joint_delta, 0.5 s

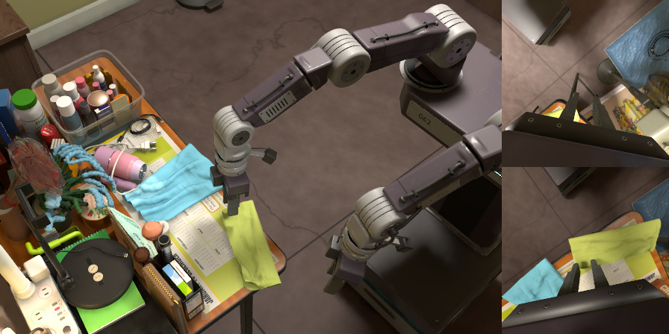R joints 12 71 44 3 61 10, 596 -291 774, 9 3 -100, 40 91 6, 26. L joints -17 57 58 4 55 -41, 578 11 842, 15 -11 -98, 82 57 6, 30. Torso joints 579. Camera 1012 257 1905, -38 -43 -82, -76 65 0

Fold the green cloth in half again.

R533510477524551465500 L526495449456656551500
